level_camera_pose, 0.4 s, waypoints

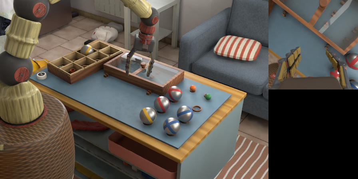R 14 915 1573, -18 98 0, 98 18 2, 85. Base. Camera 1045, 0 54 84, 100 0 0
R503729643482598500598518502085 B500500500

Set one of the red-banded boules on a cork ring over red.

R527731614483599500598517502085
